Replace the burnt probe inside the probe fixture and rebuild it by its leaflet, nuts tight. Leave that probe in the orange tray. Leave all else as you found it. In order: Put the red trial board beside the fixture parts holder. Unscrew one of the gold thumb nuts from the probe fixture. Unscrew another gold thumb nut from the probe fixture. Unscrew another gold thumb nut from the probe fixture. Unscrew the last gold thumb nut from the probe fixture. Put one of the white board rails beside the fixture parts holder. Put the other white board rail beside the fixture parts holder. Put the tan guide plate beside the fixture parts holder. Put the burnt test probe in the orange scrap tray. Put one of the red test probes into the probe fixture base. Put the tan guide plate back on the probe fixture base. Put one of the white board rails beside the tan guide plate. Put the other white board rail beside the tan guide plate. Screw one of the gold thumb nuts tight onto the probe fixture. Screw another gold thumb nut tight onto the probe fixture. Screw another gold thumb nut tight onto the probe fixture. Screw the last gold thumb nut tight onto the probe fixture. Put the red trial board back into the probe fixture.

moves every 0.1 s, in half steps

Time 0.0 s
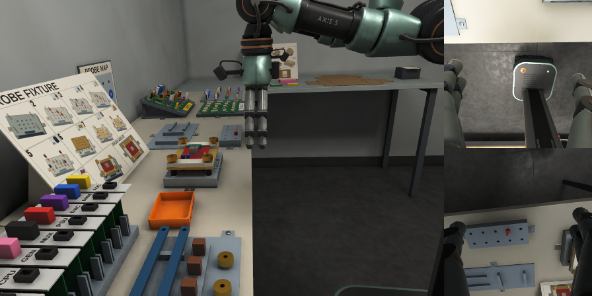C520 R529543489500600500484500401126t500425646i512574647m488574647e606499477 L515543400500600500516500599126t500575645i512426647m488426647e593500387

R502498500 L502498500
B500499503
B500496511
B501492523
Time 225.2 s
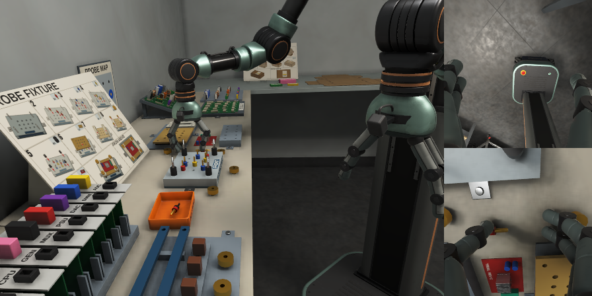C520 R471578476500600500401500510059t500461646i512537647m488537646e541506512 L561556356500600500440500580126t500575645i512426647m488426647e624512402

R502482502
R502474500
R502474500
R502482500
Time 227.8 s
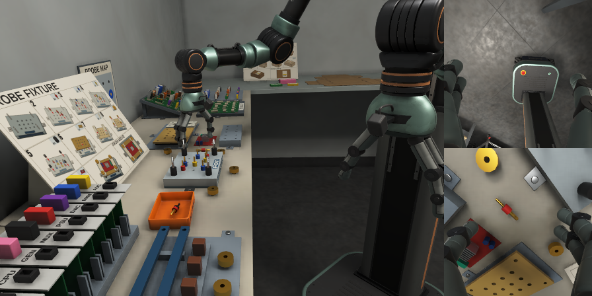C520 R476572478500600500429500429096t500441646i512555647m488553647e545507519 L561556356500600500440500580126t500575645i512426647m488426647e624512402

R523498503500404500500t500507500i500488496m500488494
R521504505500414500500t500507500i500488491m500487489
R517508504500426500500t500508499i500487486m500487485
R510506503500454500500t500509497i500488487m500489489
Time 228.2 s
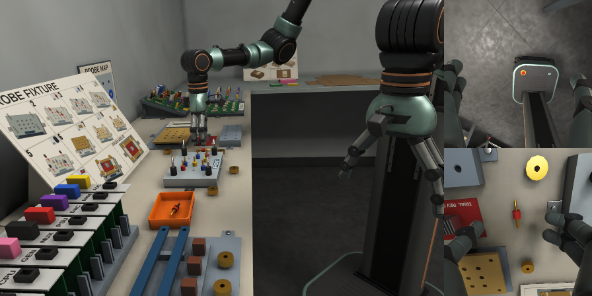C520 R481573479500600500494500400069t500450646i512537639m488535637e548508521 L561556356500600500440500580126t500575645i512426647m488426647e624512402

Rt500510494i500489492m500490494
Rt500510490i500489496m500490498
Rt500512487i500490499m500494500
Rt500511489i500495500m500495500
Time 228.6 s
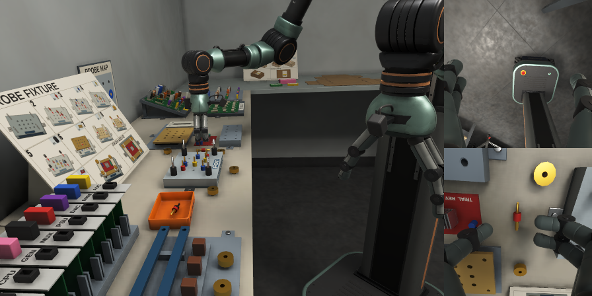C520 R481574479500600500502500400047t500461638i512526631m488525631e548508521 L561556356500600500440500580126t500575645i512426647m488426647e624512402

Rt500509493i500495500m500495500
Rt500507498
Rt500506500
Rt500507500
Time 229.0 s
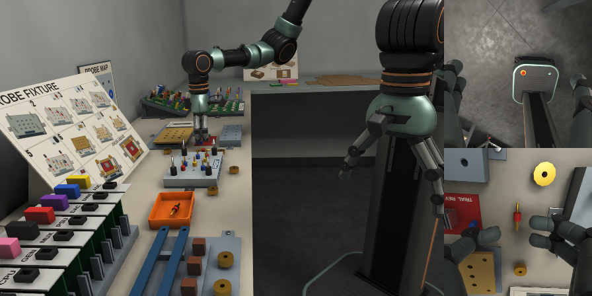C520 R481574479500600500502500400029t500473630i512520631m488520631e548508521 L561556356500600500440500580126t500575645i512426647m488426647e624512402

Rt500505499i500498499m500498499
Rt500503500i500499500m500499500
Rt500503498i500496498m500496498
Rt500509496i500492497m500492497
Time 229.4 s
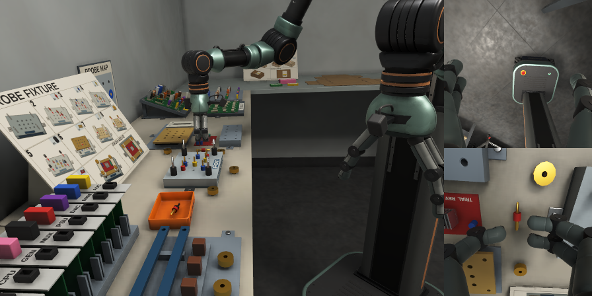C520 R481574479500600500501500400023t500478629i512518630m488518630e548508521 L561556356500600500440500580126t500575645i512426647m488426647e624512402

Rt500502500i500499500m500499500
Ri500503502m500503502
Ri500505502m500505502
R504502499
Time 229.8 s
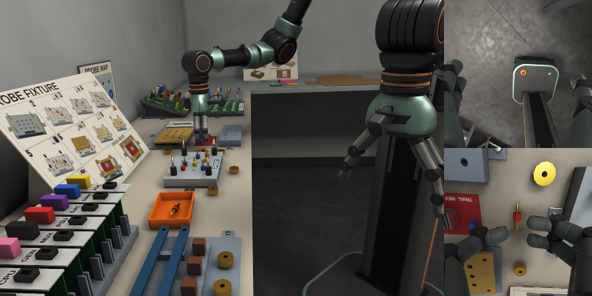C520 R481574479500600500501500400020t500481629i512518630m488518631e548508521 L561556356500600500440500580126t500575645i512426647m488426647e624512402

R504520499500506500500
R504540501500514500500m500501500
R502540502500512502500
R502532500
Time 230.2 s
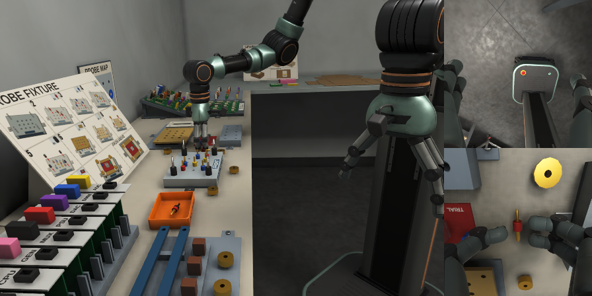C520 R481581479500600500495500400022t500480629i512519630m488519631e549509519 L561556356500600500440500580126t500575645i512426647m488426647e624512402

R502524500
R504518499
R504510499
hold
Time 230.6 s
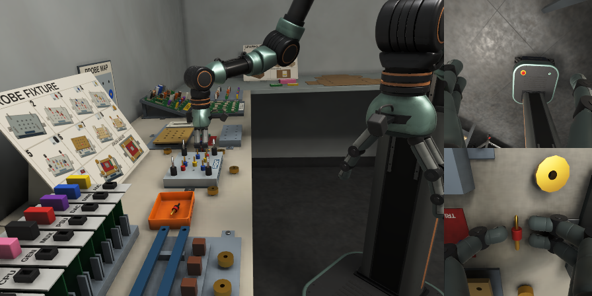C520 R481585479499600500495500400021t500480629i512518630m488519630e550510517 L561556356500600500440500580126t500575645i512426647m488426647e624512402

hold
Rt500505500i500496500m500495500
hold
Ri500496500
Rt500503500i500496500m500495500
